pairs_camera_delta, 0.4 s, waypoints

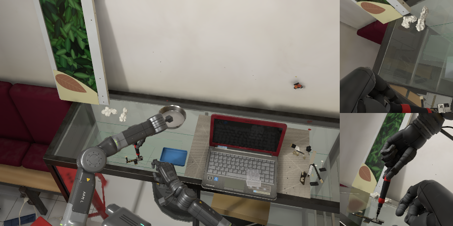R -76 257 1620, -60 0 80, -15 -98 -11, 6, tips 17 32 106, 18 62 107, 7 44 75, -10 40 66, -21 39 60. L -155 142 1621, -21 80 56, 71 52 -48, 3, tips 15 -34 124, 16 -59 126, 6 -45 65, -10 -42 57, -21 -41 52. Camera 1422, -5 -66 -75

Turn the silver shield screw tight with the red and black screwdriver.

R: position x=+0 y=+0 z=+0 grip=-1 thumb thumb_x=+0 thumb_y=+0 thumb_z=+0 index index_x=+0 index_y=+0 index_z=+0 middle middle_x=+0 middle_y=+0 middle_z=+0 ring ring_x=+0 ring_y=+0 ring_z=+0 little little_x=+1 little_y=+0 little_z=-1 | L: position x=+0 y=-2 z=-3 grip=-3 thumb thumb_x=+1 thumb_y=-5 thumb_z=-2 index index_x=+1 index_y=+6 index_z=-2 middle middle_x=+0 middle_y=+0 middle_z=+0 ring ring_x=+0 ring_y=+0 ring_z=-1 little little_x=+0 little_y=+0 little_z=+1
